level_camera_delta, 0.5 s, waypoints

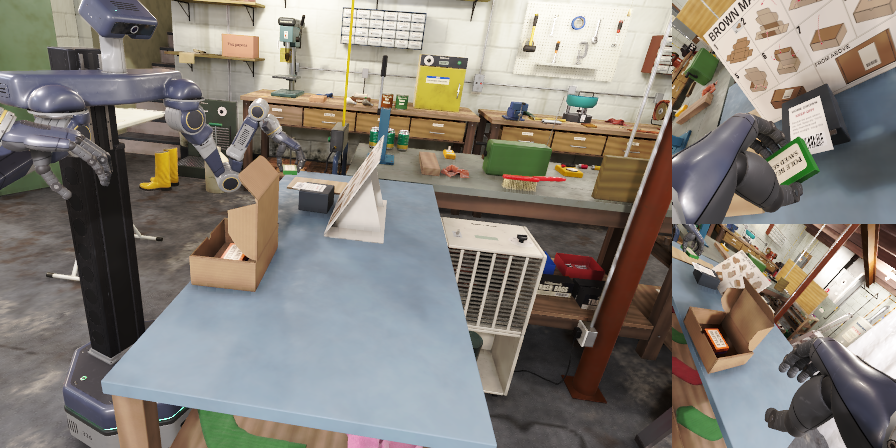R -432 265 744, 30 94 17, 81 -35 47, 50, tips 15 14 124, 21 79 125, 4 80 125, -13 80 121, -27 82 109. L -140 443 1575, 1 100 0, -99 1 -13, 46, tips 15 -17 124, 21 -77 125, 4 -77 125, -12 -78 121, -28 -74 110. Base. Camera 575, 3 38 92, 100 -7 0

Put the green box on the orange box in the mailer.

R500500500500500500501t500500500i500500500m500500500r500500500l500499500 L443499323500505493485t500485497i500509499m500504499r500501500l500500500 B500500500
